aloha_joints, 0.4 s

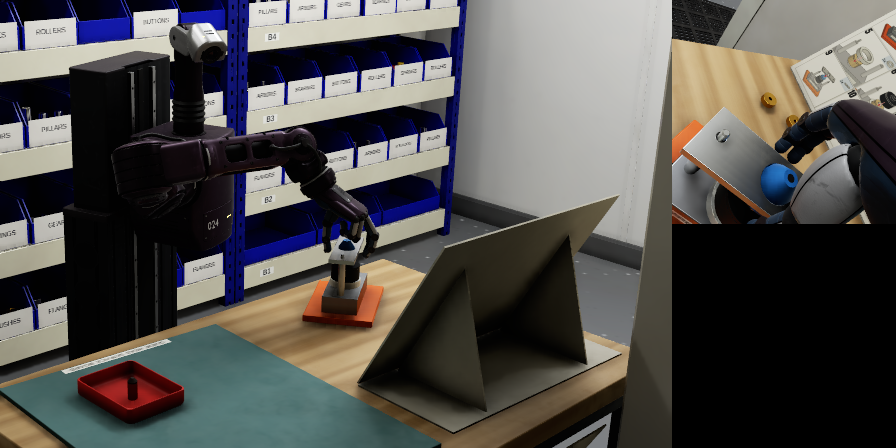R joints 133 59 -116 118 90 -63 45, 476 -178 111, 0 0 -100, 96 27 0, 55, tips 12 5 105, 20 72 105, 5 73 106, -8 35 50, -18 34 45. Torso joints 504. Base. Camera 1176 -1876 759, -37 87 -31, 91 40 4
[2.325, 1.021, -2.016, 2.052, 1.563, -1.102, 0.777, 0.68, 0.012, 0.005, 0.105, 0.020, 0.072, 0.105, 0.005, 0.073, 0.106, -0.008, 0.035, 0.050, -0.018, 0.034, 0.045, 0.504, 0.000, 0.000, 0.000]

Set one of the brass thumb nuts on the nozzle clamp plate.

[2.346, 1.013, -1.996, 2.027, 1.603, -1.130, 0.753, 0.66, 0.012, 0.006, 0.105, 0.020, 0.073, 0.105, 0.005, 0.073, 0.106, -0.008, 0.034, 0.055, -0.018, 0.033, 0.048, 0.504, 0.000, 0.000, 0.000]
